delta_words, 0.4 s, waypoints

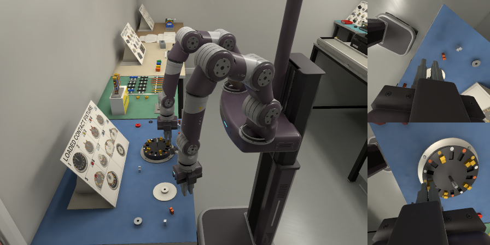R -76 796 1028, 1 100 0, -100 1 -3, 7. L 13 756 665, 0 100 0, -92 0 -39, 14. Base. Camera 877, 0 56 83, 100 0 0

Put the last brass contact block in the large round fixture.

R down 5 near 1 tipaway 0 close 7 L right 0 B500500500
